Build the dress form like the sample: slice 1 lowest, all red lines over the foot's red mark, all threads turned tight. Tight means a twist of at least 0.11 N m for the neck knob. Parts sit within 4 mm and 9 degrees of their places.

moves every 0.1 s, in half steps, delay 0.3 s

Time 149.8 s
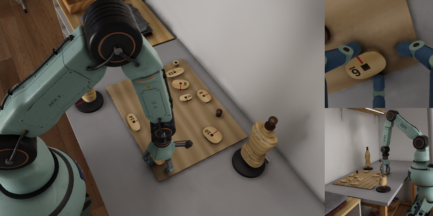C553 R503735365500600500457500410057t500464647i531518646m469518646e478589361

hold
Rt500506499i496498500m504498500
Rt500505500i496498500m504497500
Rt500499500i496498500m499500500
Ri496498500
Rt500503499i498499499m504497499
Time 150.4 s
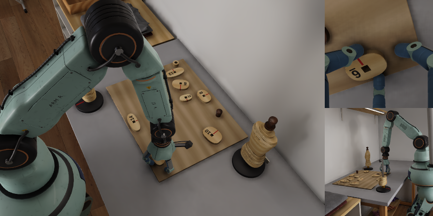C553 R503735365500600500457500410047t500469646i527515646m472517647e478589362

Rt500506499i496498499m507495498
hold
Rt500505499
hold
hold
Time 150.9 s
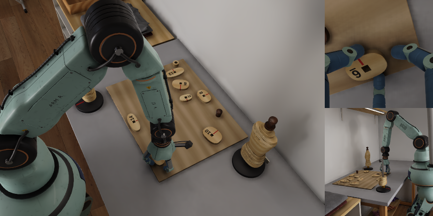C553 R503735365500600500457500410043t500470646i523513646m474517646e478589362

R500488500
R500474500
R499452499
R497430500500498500500
R490416510500488500500m504494499
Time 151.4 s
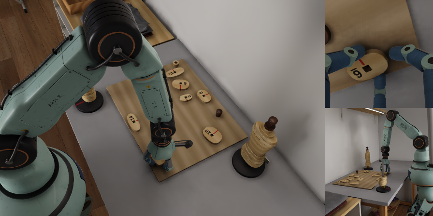C553 R503733365500600500457500410041t500470646i521512645m474517646e476587361

R482412519499478501500
R473434524499470501500
R469458529500464500500
R468472530500464500500
R469474532499464501500
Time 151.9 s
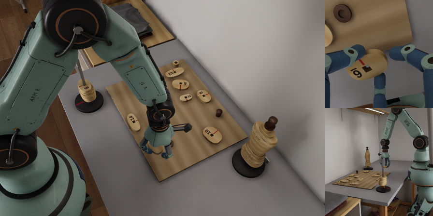C553 R500712369501600500470500404041t500470646i521512645m474517647e459573358

R468474530500462503500
R467474532501462501500m504493498
R467474532500462500500
R467474532500462500500
R468472530500462500500
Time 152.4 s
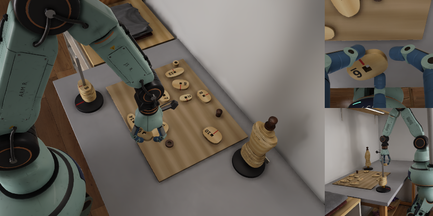C553 R491705377500600500505500400041t500470646i521512645m474517647e449568359

R468474530501464501500
R469474532500464503500
R469474532500464500500
R467472532500462500500
R468474530500464500500
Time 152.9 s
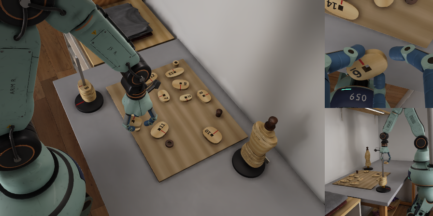C553 R482698386500600500540500408041t500470647i521512645m474516647e439564358

R469474529500464500500
R469474529500464503500
R469472532500462503500
R468474533500462500500
R467474532500464500500
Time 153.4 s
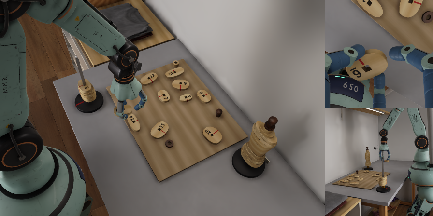C553 R474690394500600500569500428041t500470647i521512645m474516647e431561356

R466474529500464500500
R468474530501462501500
R469474532501462501500
R469474532499464501500
R467472532499464501500
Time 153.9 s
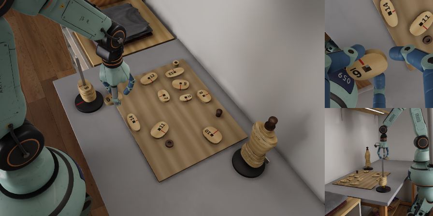C553 R465683403501600500590499457041t500470647i521512645m474516647e425560353

R467472532500462500500
R468474530500462500500
R468474530501462501500
R468474530501462501500
R468474530500464500500
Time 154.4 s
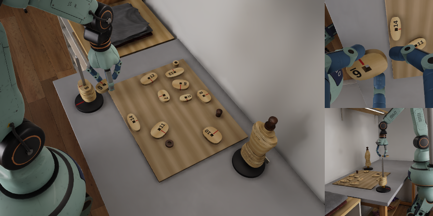C553 R456676411501600500600499491041t500470647i521512645m474516647e422559352

R468474530500464500500
R467476532499462501500
R468478533499462501500
R467480534500464500500
R465482533501464501500
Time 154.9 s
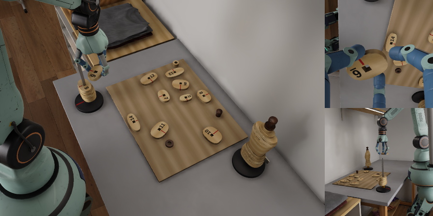C553 R447669420501600500596500526041t500470647i521512645m474516647e420559351

R462484533501462501500
R464486534500462500500
R465488533500464500500
R465488536500464500500
R464488534500464500500
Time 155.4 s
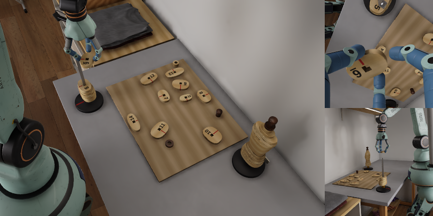C553 R438664429501600500581500559041t500470647i521512645m474516647e420559354

R464490534499462501500
R468492530499466501500
R474492527501472501500
R482494519501482501500
R489496509500490500500
